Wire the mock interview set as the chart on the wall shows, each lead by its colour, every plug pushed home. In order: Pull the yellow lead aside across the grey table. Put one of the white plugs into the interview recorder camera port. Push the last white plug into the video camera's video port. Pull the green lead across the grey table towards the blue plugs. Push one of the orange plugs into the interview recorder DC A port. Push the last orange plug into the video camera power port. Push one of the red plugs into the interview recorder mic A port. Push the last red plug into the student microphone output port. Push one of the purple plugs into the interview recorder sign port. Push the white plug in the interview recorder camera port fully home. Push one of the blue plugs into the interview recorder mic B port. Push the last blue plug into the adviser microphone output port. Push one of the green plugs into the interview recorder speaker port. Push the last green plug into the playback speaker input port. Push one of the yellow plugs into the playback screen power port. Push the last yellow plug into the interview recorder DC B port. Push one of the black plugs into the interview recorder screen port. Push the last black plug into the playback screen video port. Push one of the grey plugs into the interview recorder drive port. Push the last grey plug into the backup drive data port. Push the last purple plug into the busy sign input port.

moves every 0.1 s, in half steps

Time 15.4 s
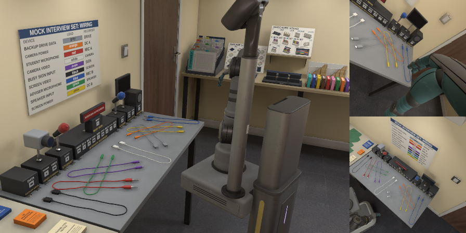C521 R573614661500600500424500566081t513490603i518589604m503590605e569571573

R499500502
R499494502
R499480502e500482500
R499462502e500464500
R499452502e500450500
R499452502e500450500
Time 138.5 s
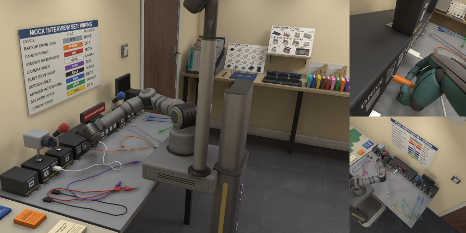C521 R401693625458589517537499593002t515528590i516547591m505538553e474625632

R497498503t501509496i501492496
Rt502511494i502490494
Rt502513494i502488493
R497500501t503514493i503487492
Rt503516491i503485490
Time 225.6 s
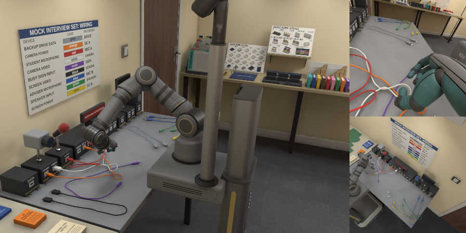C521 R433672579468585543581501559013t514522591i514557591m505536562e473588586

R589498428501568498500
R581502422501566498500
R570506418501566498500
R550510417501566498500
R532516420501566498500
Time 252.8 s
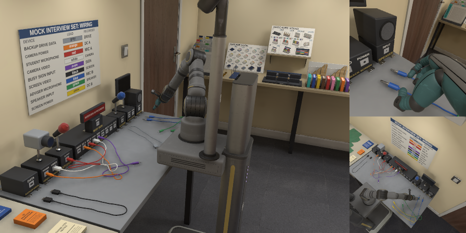C521 R474675736447585507513500599014t514521590i514559592m505536562e531582665

R524556559501494503500
R513552534
R506544520
R501526507
hold
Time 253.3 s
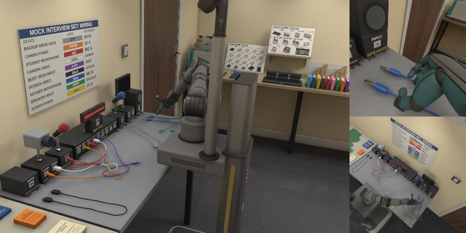C521 R479687747446584505509500600014t514521590i514559592m505536562e537594674

hold
R498500499
hold
R496502500
R479506502
R460514502
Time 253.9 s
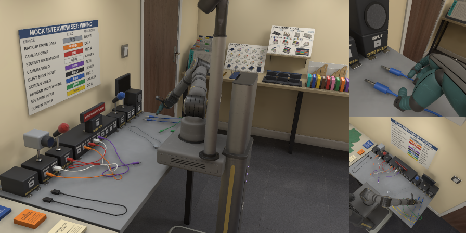C521 R478688747446584505509500600014t514521590i514559592m505536562e536594674

R448528503
R451542502
R464550501
R478548501
R488540501
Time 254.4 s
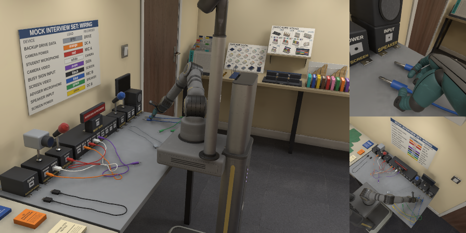C521 R469697748446584505509500600014t514521590i514559592m505536562e528601678

R494530499
R498518499
R500508500
hold
hold
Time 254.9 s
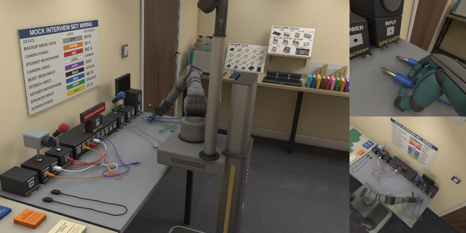C521 R468701748446584505509500600014t514521590i514559592m505536562e528605680

hold
hold
Rt500505500i501495500
hold
Ri500495500
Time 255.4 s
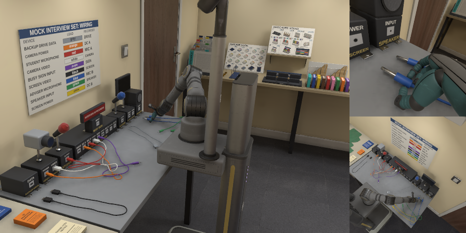C521 R468701748446584505509500600010t514524590i515555592m505536562e528605679

Ri500495500
Ri500495500
Rt500501500i501495500
Rt500502500i500500499
Rt501502499i501497498
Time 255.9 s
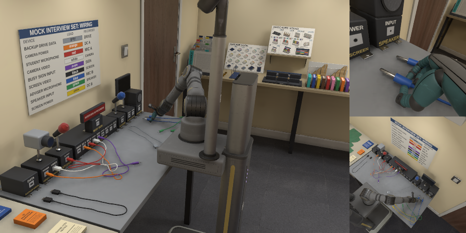C521 R468701748446584505509500600005t514526591i515551592m505536562e528605679

Rt501509495i502490494m500500498
Rt502515492i503484491m500500497
Rt502516491i503485490
R498498499t502517491i503484491m500500497
hold
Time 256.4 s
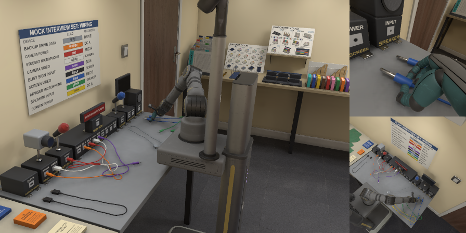C521 R468701748446584505509500600002t515528589i516548590m505536559e528605679

Rm500500497
R500498500t502515492i503486491
Rt501510495i502489494m500500497
R499488497t501507497i501493496
R497470492m500500498
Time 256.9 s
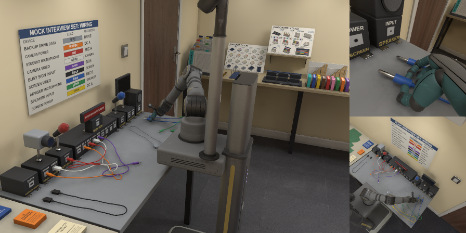C521 R468701748446584505509500600003t514527590i517549591m505536555e528604679

R489448480500502500500m500501498
R481432459500504500500
R469428433501508498500
R457432406501510498500t502509496i502491496m500501500
R448446387499512497500t502511494i502489494
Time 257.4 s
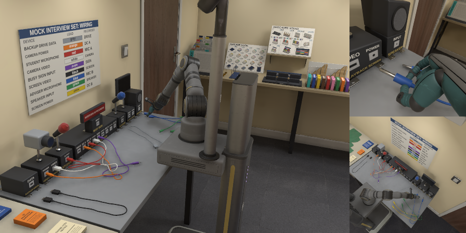C521 R463687737446584508514499599004t515527590i515549591m505538553e522589670

R444462376499512497500t502513493i503488493
R442478371499512497500t502515493i503486492e447454437
R441490368499512497500t502516492i503485491e452468446
R442498366499512497500t502517491i503484490e453480453
R441502368499512497500e451488458
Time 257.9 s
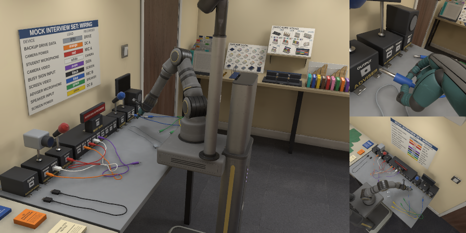C521 R451681708448585513523499597003t514528589i516549591m505538553e510578657

R441510368499512497500
R444516372499512497500
R447526379499510497500
R451534395499510497500t503512494i502487493
R453540420498508499500t503508497i501491496m500500499
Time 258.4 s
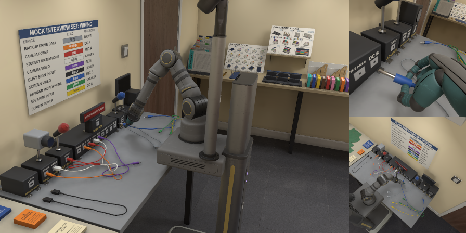C521 R439685680451586517532499595003t514528589i516549592m505538553e497581651

R451540443t502507497i501493496
R453534468498502499500
R455526488i501492495
R469514501
R483506503
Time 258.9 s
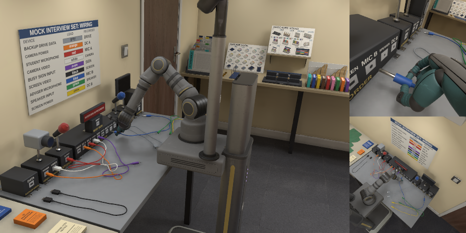C521 R429693673452586517534500594004t515527590i516549592m505538552e487590651

hold
hold
hold
hold
hold
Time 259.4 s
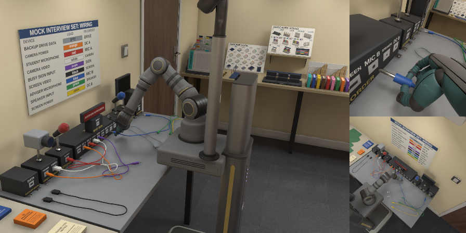C521 R428693673452586517534500594004t515527590i516549592m505538552e487590651

R493502506500502500500e489502504
R489506510499502497500
R485508513498502495500
R486508511498502495500
R488504508
